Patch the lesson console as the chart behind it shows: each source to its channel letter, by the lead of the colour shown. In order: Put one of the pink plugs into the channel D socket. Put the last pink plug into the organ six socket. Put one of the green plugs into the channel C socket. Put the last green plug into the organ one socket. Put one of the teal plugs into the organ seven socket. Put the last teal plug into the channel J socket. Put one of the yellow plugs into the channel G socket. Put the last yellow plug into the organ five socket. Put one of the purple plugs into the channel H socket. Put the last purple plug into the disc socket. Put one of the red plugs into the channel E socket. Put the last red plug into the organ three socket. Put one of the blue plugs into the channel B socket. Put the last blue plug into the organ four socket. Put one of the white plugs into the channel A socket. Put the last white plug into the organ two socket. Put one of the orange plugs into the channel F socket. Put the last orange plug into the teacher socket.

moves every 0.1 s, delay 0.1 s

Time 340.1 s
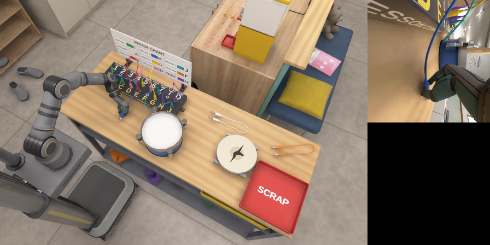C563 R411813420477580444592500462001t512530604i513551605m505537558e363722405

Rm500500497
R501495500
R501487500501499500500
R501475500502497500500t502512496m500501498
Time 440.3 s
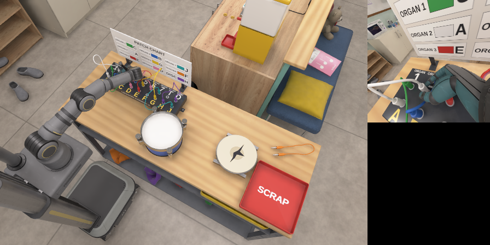C563 R405797485417554510535537586009t513524604i512555605m506536561e385742402

R500499500i500499500
R499495500501498495500
R499490500501496490500t500499501
R498486500501495485500
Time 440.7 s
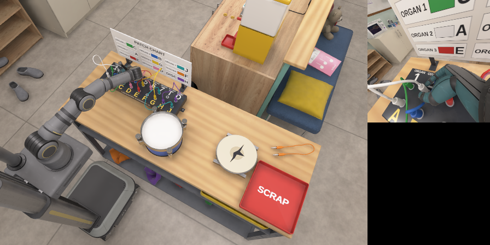C563 R405797485418556510535536586010t514523604i513555605m506537562e384742402

R498484499501495483500
R498484499501495482500t499501500
R498484499501495481500
R497488499501496480500
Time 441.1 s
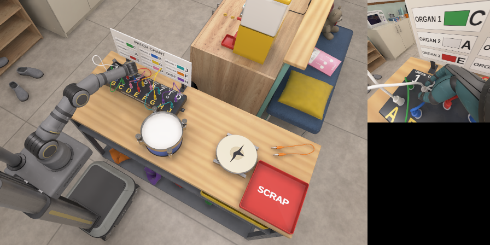C563 R404793485429570506536528589011t513523605i513555605m506537562e380733402

R497492499501497479500
R497495499500497479500e475475500
R497497500500497479500
R498498500500497478500
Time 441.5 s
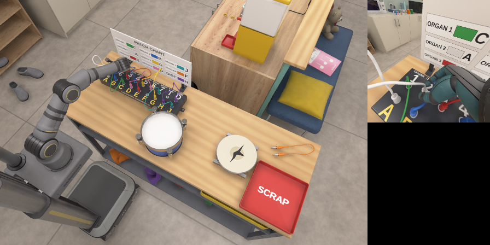C563 R404791485447585505538519590010t513523605i513555605m506537562e374724401

R497498500500498478500
R497498500501498478500
R497498500501497478500t500504500i500497500
R497498500501497478500t500506500i501495500
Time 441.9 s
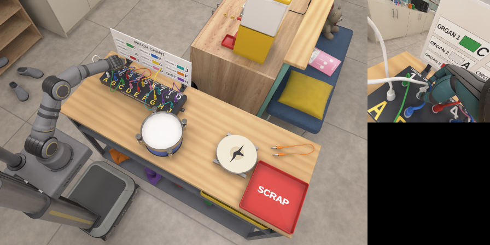C563 R404791485469595504539509592010t513523605i513555605m506537562e366717401

R497498499500497479500i501495500
R498498499500498485500t500502500i500498500
R499499500t500508498i501492498m500500499
Rt500502500i500498500m499500500
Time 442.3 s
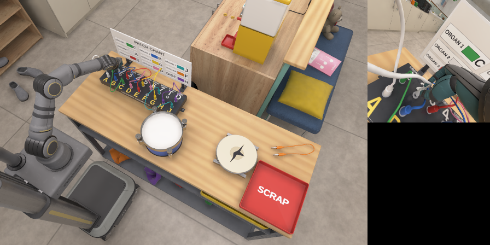C563 R403790485489599504537500593002t513528605i513550605m506537562e360713400

Rt500509497i501492497
Rt502516493i503485493m500500498
Rt502520491i503481491m500500497
Rt502518492i503483492
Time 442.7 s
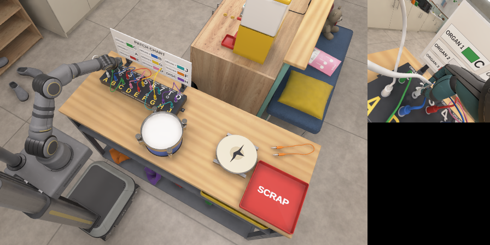C563 R404790485491599504537500593000t513533604i515546604m505537561e359713400

Rt502519492i502481491m500500497
hold
Rt502515494i502485493m500500497
Rt502514495i502486494
Rt502513495i502487495m500500498
Rt502512496i501488496m500500498
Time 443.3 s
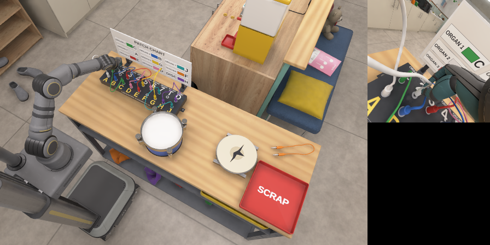C563 R403790485491599504537500593000t512533604i514546605m505537556e359713400

R500501499t502511496i502489496m500500498
R500505499t502510497i501490497m500500498
R500511499t501508498i501493498m500501498
R501517500t501506498i500494498
R501521500t501505499i501496499m500500501
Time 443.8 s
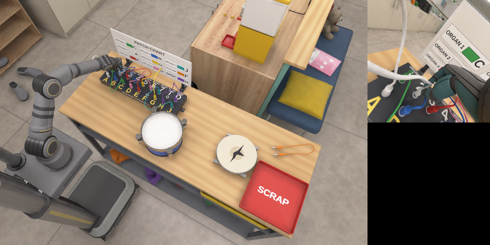C563 R403791485491599504537500593000t512532604i514546605m505537553e359713400

R500524500t501504499m500500502
R500524500t501503499i500497499m500499503
R499518499i500498499m500500503
Rt501503500m500499504
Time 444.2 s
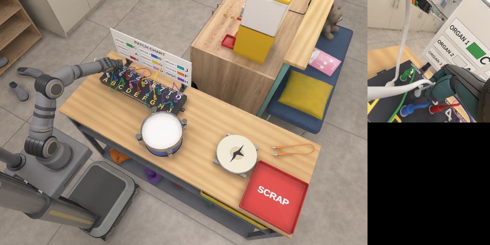C563 R404795485491599505537499593000t512531604i514547605m505537555e361714401

Rt501503500m500500503
Rt502507499i501494499
Rt502507498i501493498m500500499
hold
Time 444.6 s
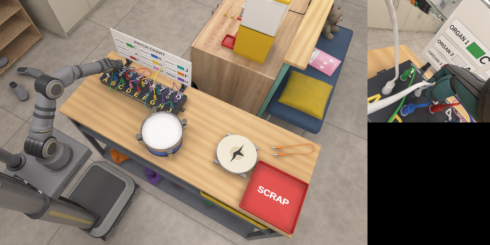C563 R404795485491599505538498593000t512532604i514547605m505537558e361714401

Rm500500498
R499512500t502505499i501495499
R499503500
R499499500t501504499i500497499
R499498500t501498500i500502500m500500502
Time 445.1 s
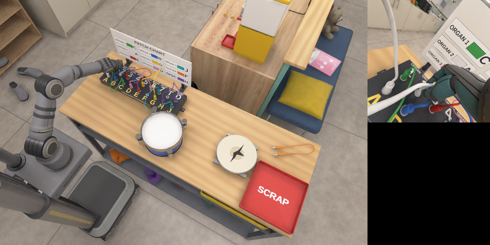C563 R404795485491599505537499593000t512531604i514547605m505537556e361714401

R499497500t501493500i499508500
R500494500t501491500i499509500
R500487500t501492500i499509500m500500502
R501479500i499504500
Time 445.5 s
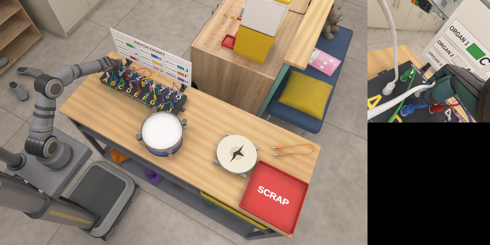C563 R403794485490599504537500593008t512525604i513554605m505537558e360714400

R500472500i500502500m500500502
R501468500m500500502
R501472499
R501481499m500500502
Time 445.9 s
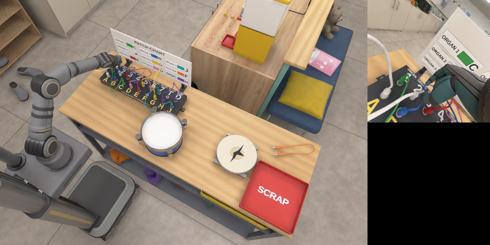C563 R403785485490599504537500593013t513522604i513558605m505537561e358711399

hold
Ri500499500
hold
hold
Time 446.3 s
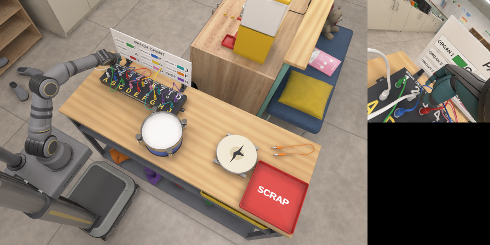C563 R404782485490599504537500593013t513521604i513557605m505537562e358710398

hold
hold
hold
R501500500
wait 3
R497498491
R493496481
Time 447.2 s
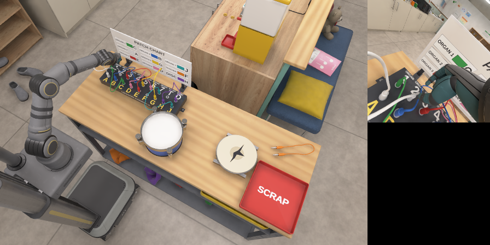C563 R404782485490599504537500593013t513521604i513557605m505537562e358710398

R488492470
R485489463
R484485465500499502500
R485480471501498504500
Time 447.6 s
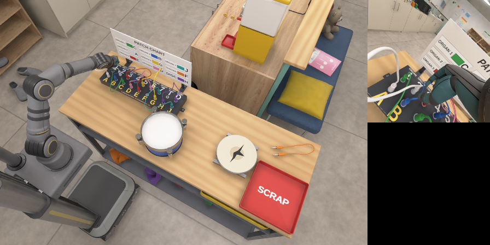C563 R401780478491599504537500593013t513521604i513557605m505537562e355704391

R488473486502496507500e495487481
R492466500503494510500
R495460516504493513500
R497458526505492515500
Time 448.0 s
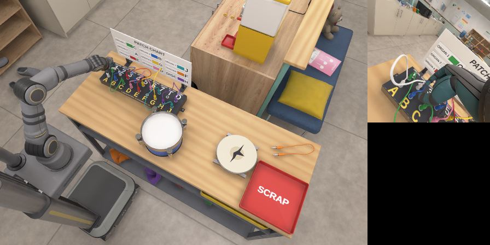C563 R396772471484599506534500594013t513521604i513557605m505537562e354698384

R499461529505492515500
R499467526504493513500
R500478517502495509500
R500488509
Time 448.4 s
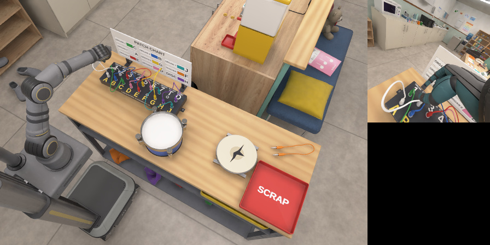C563 R395759480469595508526500597013t513521604i513557605m505537562e358702388

R501495503501499502500
hold
hold
hold
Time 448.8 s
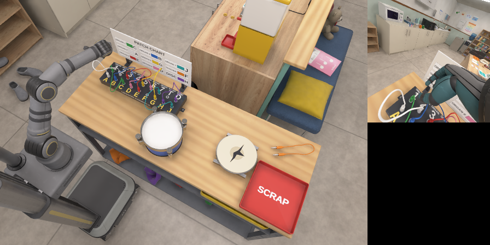C563 R394756482464593508524500597013t513521604i513557605m505537562e360704390

B500499500
B500496500
B500492500
B500487500
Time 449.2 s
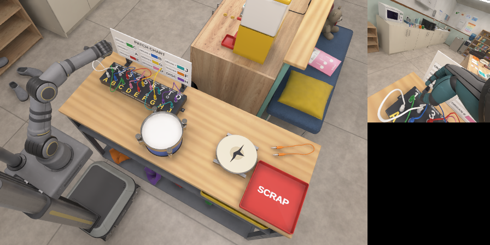C563 R395756482464593509524500597013t513521604i513557605m505537562e361704390

B500483500
B500478500
B500474500
B500470500
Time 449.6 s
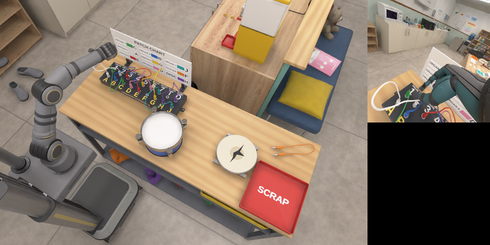C563 R402756478465593509524500597013t513521604i513557605m505537562e367704387

B501466500
B501462500
B500458501
B500454501
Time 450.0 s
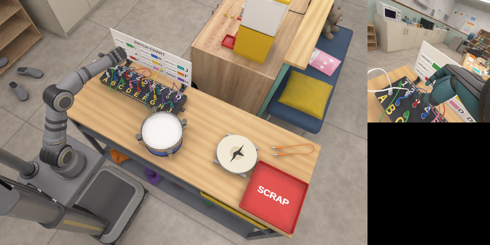C563 R415756471464593509524500597013t513521604i513557605m505537562e379704380

B500450500
B501447500
B501444500
B500441500
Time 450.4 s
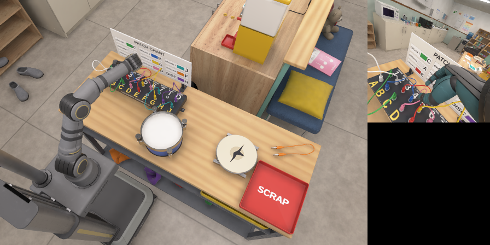C563 R433756460464593509524500597013t513521604i513557605m505537562e397704370

B500438500
B500435501
R501500500 B501433501
B501431500
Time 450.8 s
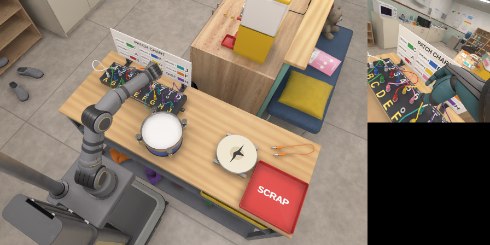C563 R456756447464593509523500597013t513521604i513557605m505537562e419704357

B501429500
B500427500
B500426501
B500424501
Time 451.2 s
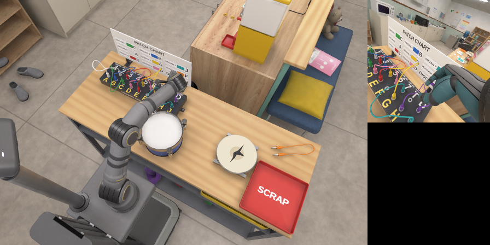C563 R483756433464593509523500597013t513521604i513557605m505537562e446704343

B501423500
B501423500
B501422500
B500422501
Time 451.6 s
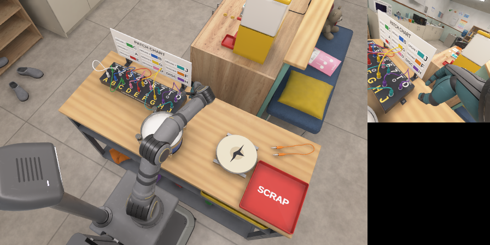C563 R511756417464593509523500597013t513521604i513557605m505537562e474704327

B500422501
B501422500
B501422500
B501424500
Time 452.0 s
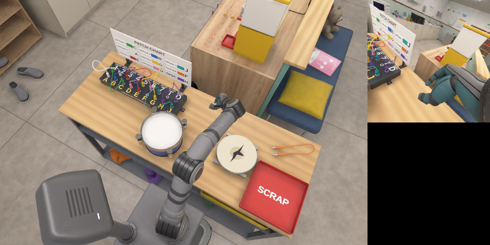C563 R540756401464593509523500597013t513521604i513557605m505537562e503704311

B500425501
B500426500
B500427500
B501429500
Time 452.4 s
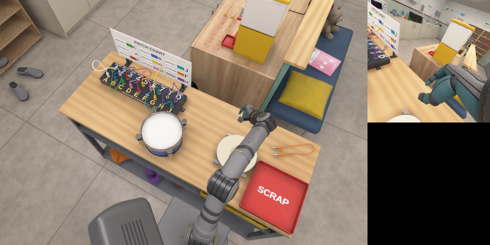C563 R568756386464593509523500597013t513521604i513557605m505537562e531704296

B501431501
B501434501
B500436500
B500439500
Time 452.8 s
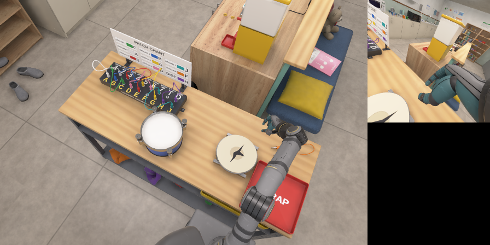C563 R593756372464593509523500597013t513521604i513557605m505537562e556704282

B500442500
B501445501
B501448500
B500451500
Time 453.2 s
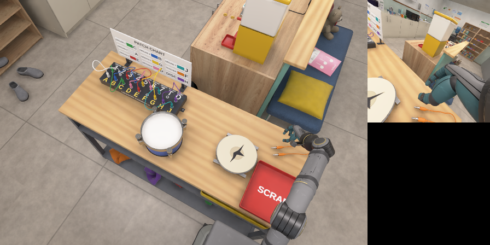C563 R614756361464593509523500597013t513521604i513557605m505537562e578704270

B500455500
B500459501
B500463500
B500466500
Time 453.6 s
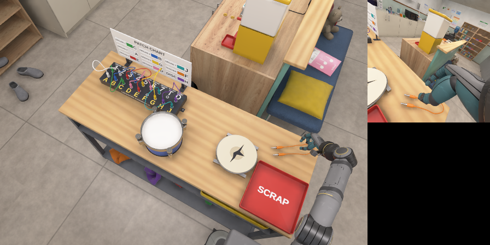C563 R630756352464593508523500597013t513521604i513557605m505537562e595704261

B501470500
B501475500
B500480500
B500484500
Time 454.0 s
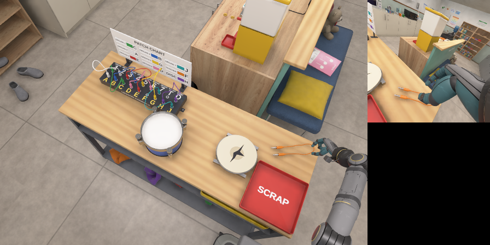C563 R641756346464593509523500597013t513521604i513557605m505537562e606704255

B500488500
B500493500
hold
hold
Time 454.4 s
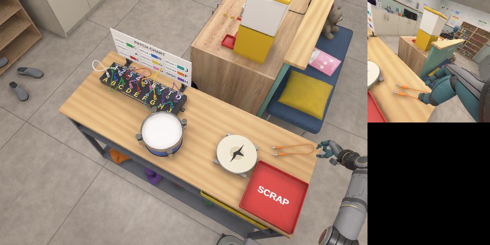C563 R645756344464593509523500597013t513521604i513557605m505537562e611704252

hold
hold
hold
R500511504501499502500
R499524508501498504500
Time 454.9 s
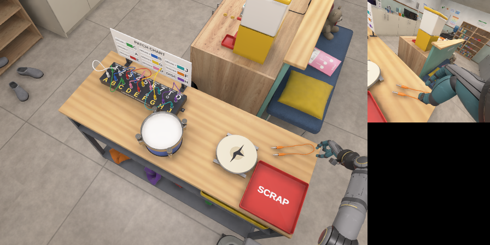C563 R644756344464593508523500597013t513521604i513557605m505537562e611704252

R499539513501497507500
R498550517502496509500
R498558520502495511500
R498562522502495512500
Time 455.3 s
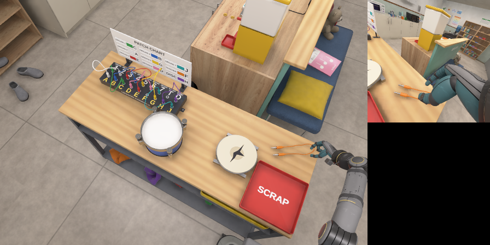C563 R643768348457590508519500598013t513521604i513557605m505537562e615709256

R499563523502495512500
R499562523502495511500
R499558520502495510500
R499552516502496508500
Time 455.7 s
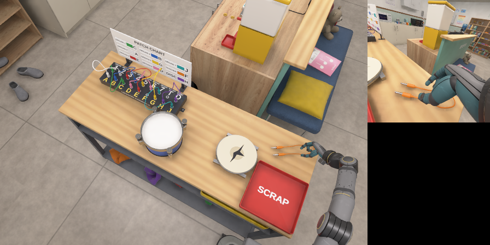C563 R642789356445584507513501599013t513521604i513557605m505537562e623725265

R500542510
R500532506501499503500
R501520502
hold
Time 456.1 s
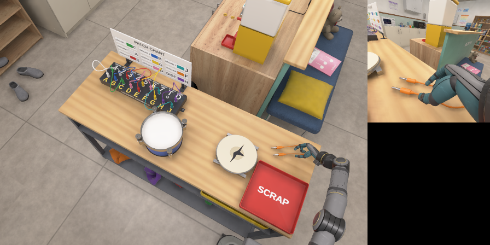C563 R642802359440580506510500600013t513521604i513557605m505537562e628741269

hold
R500500500
hold
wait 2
R491502500
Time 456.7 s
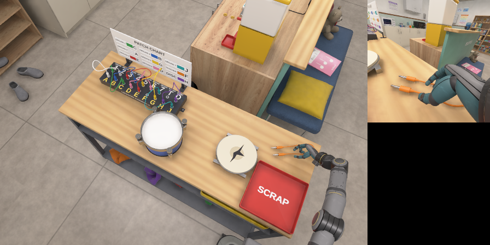C563 R642804360440580506510500599013t513521604i513557605m505537562e628743269

R482506501
R472509503500501500500
R469512503
R472514503
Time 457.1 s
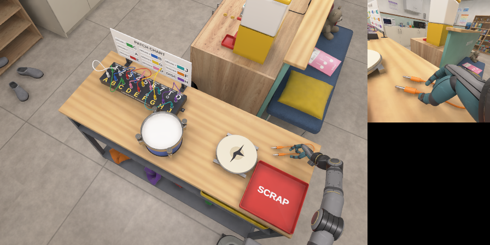C563 R636806360440580506511500599013t513521604i513557605m505537562e627741269

R480516502e490499504
R489516501
R495515500
R499510499
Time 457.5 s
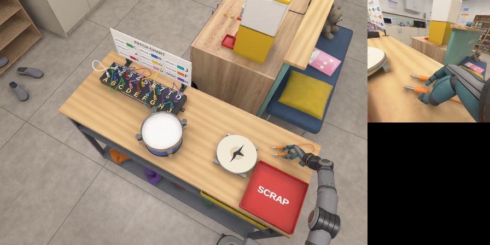C563 R630811361440580507511500599013t513521604i513557605m505537562e623739271

hold
hold
Rt500502500i500497500
Rt500504500i500495500
hold
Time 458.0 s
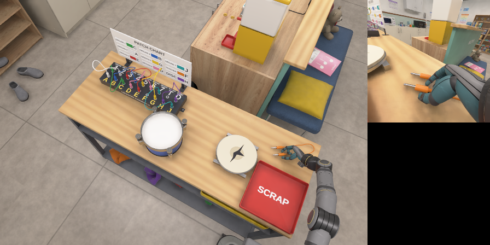C563 R630812361440580507511500599012t513522604i513556606m505537562e623741271

Rt499504500i500494500
Rt499504500i500494499
Ri500493499
Rt500504500i501493500
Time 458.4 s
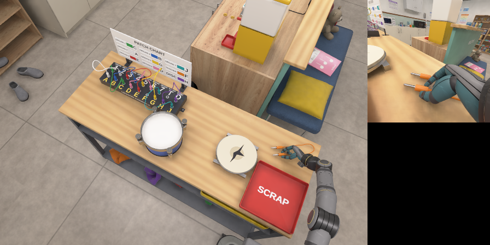C563 R630812361440580507511500599005t513526604i513551606m505537562e623741271

Rt500505498i501494498
R500502500t501515495i503485494m500500498
Rt502524489i504477487m500500497
Rt502526489i504476487
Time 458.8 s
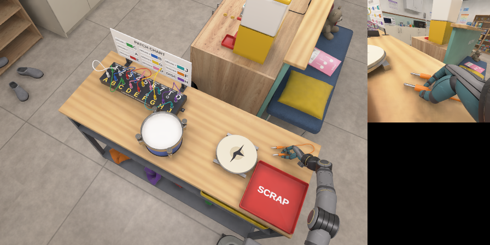C563 R630813361440580507511500599003t514527604i514548605m505537561e623741271

Rt502526488i504476487m500500497
Rt502525489m500500497
Ri504476488
Rm500500497
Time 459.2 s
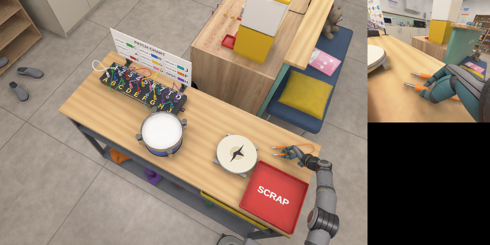C563 R630813361440580507511500599002t514528604i514548605m505537558e623741271

hold
hold
R500494500t502525489m500500498
R500486500500501500500
R500476501500502501500
